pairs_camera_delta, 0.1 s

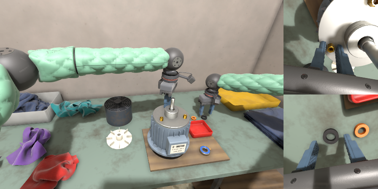R 391 110 847, 0 86 51, -99 7 -12, 52. L 118 44 639, 0 86 50, -43 45 -78, 21. Camera 567, 0 -86 -50

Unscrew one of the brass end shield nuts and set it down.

R: position x=+0 y=+0 z=+0 | L: position x=+0 y=+0 z=+1 rotation rx=+0.0 ry=+23.7 rz=+13.9
